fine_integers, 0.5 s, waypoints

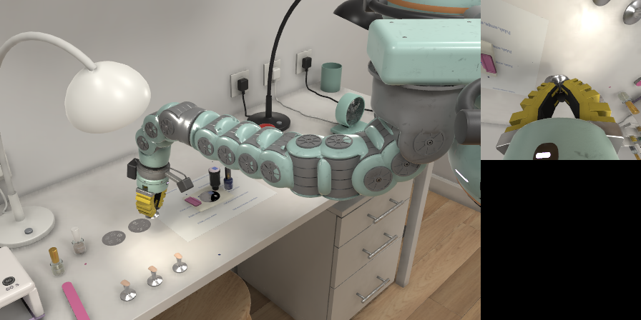R 730 -193 88, 17 -5 -98, 28 96 0, 3. Camera 465 684 718, 6 -86 -50, -100 -6 -2
73038,-19273,8778,4249,29309,-439,263

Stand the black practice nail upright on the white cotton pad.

64665,-26447,11337,3113,30061,-330,0
